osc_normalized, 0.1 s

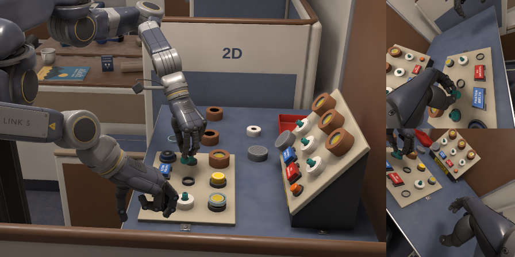R 341 -251 131, 0 0 -100, 94 34 0, 68, tips 15 5 124, 24 88 126, 6 88 126, -10 40 66, -22 39 59. L 390 82 83, -1 1 -100, -60 80 1, 6, tips 14 -36 124, 24 -57 125, 6 -57 124, -11 -42 56, -22 -42 51. Base. Camera 489 -989 699, -6 89 -46, 100 7 0

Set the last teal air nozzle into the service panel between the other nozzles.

[0.000, 0.000, 0.000, 0.000, 0.000, 0.000, -0.42, 0.000, 0.000, 0.000, 0.000, 0.000, 0.000, 0.000, 0.000, 0.000, 0.000, 0.000, 0.000, 0.000, 0.000, 0.000, 0.020, -0.069, -0.022, -0.004, -0.002, 0.005, 1.00, 0.000, 0.000, 0.000, 0.000, 0.000, 0.000, 0.000, 0.000, 0.000, 0.000, 0.000, 0.000, 0.000, 0.000, 0.000, 0.000, 0.000, 0.000]
